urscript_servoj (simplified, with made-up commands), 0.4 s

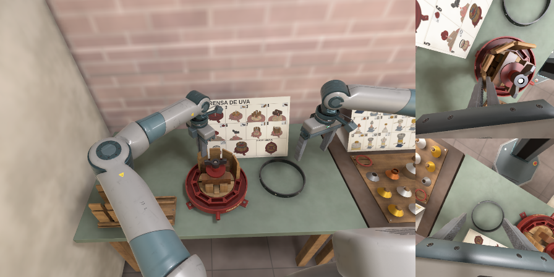R joints 110 43 -98 112 106 -90 54, 546 -210 248, 0 0 -100, -24 97 0, 108. L joints 103 32 -102 87 -78 86 -9, 672 191 189, 0 0 -100, -88 -48 0, 9. Torso joints 651. Base. Camera 30 228 925, 70 -7 -71, -15 -99 -5
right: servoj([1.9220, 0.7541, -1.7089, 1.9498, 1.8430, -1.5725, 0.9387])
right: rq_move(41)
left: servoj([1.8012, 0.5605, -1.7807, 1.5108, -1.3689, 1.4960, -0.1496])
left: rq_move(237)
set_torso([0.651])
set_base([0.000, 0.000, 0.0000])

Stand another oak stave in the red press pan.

left: servoj([1.7843, 0.5614, -1.7851, 1.5138, -1.3821, 1.4808, -0.1478])
left: rq_move(255)
set_base([0.000, 0.000, 0.0001])
